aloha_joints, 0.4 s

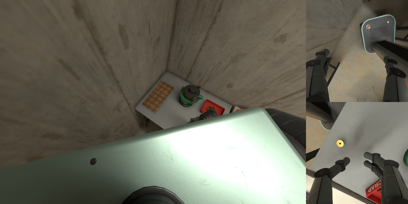R joints -41 32 117 25 -73 22, 199 -347 99, 0 0 -100, 99 -12 0, 33, tips 0 -26 145, 12 24 147, -12 24 147. L joints -58 10 116 6 -58 80, 69 275 54, 0 0 -100, -27 -96 0, 126, tips 0 75 146, 12 -74 147, -12 -74 147. Torso joints 907. Base. Camera 109 -15 867, 42 -10 -90, -23 -97 0
[-1.006, 0.176, 2.016, 0.110, -1.006, 1.389, 1.00, 0.000, 0.075, 0.146, 0.012, -0.074, 0.147, -0.012, -0.074, 0.147, -0.719, 0.562, 2.045, 0.429, -1.277, 0.380, 0.26, 0.000, -0.026, 0.145, 0.012, 0.024, 0.147, -0.012, 0.024, 0.147, 0.907, 0.000, 0.000, 0.000]

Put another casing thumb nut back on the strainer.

[-1.006, 0.175, 2.016, 0.109, -1.007, 1.389, 1.00, 0.000, 0.075, 0.145, 0.012, -0.074, 0.147, -0.012, -0.074, 0.147, -0.819, 0.359, 1.978, 0.261, -1.140, -0.179, 0.26, 0.000, -0.025, 0.145, 0.012, 0.025, 0.147, -0.012, 0.025, 0.147, 0.907, 0.000, 0.000, 0.000]
